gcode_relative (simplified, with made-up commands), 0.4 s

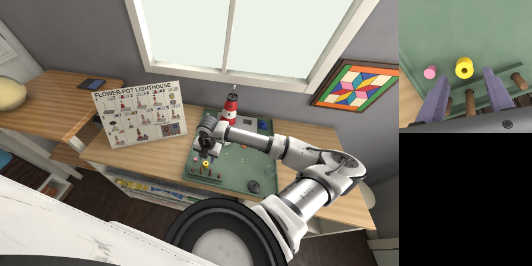R 583 104 77, 1 -2 -100, -7 -100 2, 44. Base. Camera 242 24 697, 60 20 -78, 32 -95 0

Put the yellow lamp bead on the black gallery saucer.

G91 G1 X-1.5 Y0.7 Z-8.2
